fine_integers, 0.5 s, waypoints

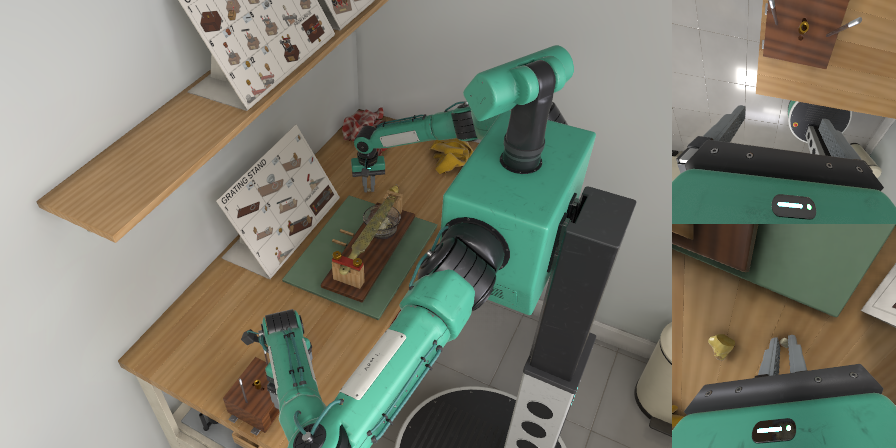R 659 -463 15, -1 -1 -100, 83 55 -1, 14. L 378 405 201, -1 0 -100, 1 -100 0, 110. Base. Camera -179 1010 1483, 40 -60 -69, -86 -51 -6
65914,-46255,1453,-14876,-27667,159,1351,37786,40534,20125,31403,113,-120,11000,0,0,0

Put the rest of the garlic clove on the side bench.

65924,-46242,1254,-14821,-27681,218,2847,37872,40554,20087,31427,8,-21,11000,20,60,1
